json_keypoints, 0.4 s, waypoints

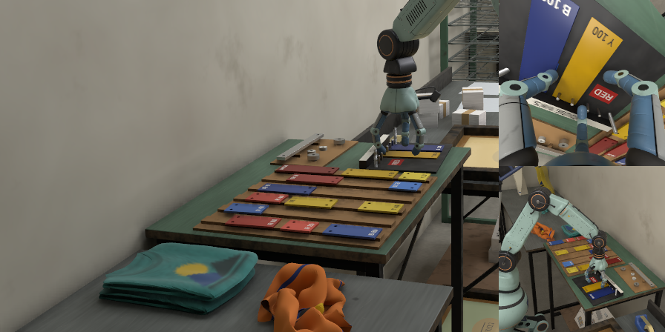R 397 -207 34, 0 -1 -100, -8 100 -1, 77, tips 0 -49 146, 39 23 146, -39 23 146. Base. Camera -177 1688 559, 45 -85 -27, -89 -45 -7
{"arm": {"points": [397.4, -206.2, 154.1, 400.7, -255.7, 34.6, 393.1, -159.2, 33.7], "thumb": [0.0, -48.6, 146.3], "index": [39.0, 22.6, 146.3], "middle": [-39.1, 23.2, 146.4]}, "base": [0.0, 0.0, 0.000]}

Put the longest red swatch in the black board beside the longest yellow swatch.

{"arm": {"points": [407.9, -196.9, 199.2, 401.2, -245.9, 79.4, 413.2, -148.6, 79.0], "thumb": [0.0, -47.6, 146.3], "index": [39.4, 22.7, 146.3], "middle": [-39.5, 23.3, 146.4]}, "base": [-0.1, -0.2, 0.000]}
